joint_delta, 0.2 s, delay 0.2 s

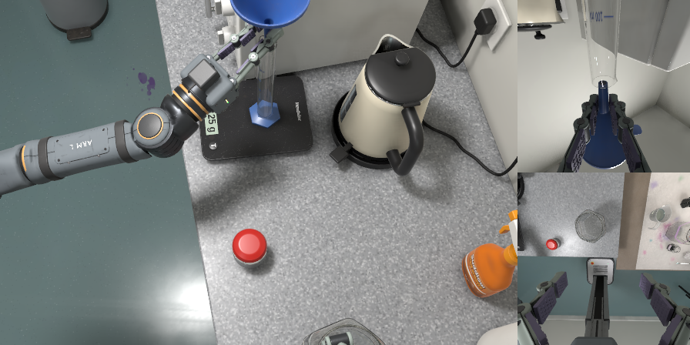R joints 114 -17 4 7 -116 19, 611 -35 441, 0 0 -100, 0 -100 0, 106. L joints 10 39 96 -55 -33 -94, 652 512 309, 84 48 26, -50 87 0, 17. Torso joints 800. Camera 524 1 1060, 8 35 -93, 98 -21 1

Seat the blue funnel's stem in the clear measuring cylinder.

R500500501500500500500 L493484482450510540483
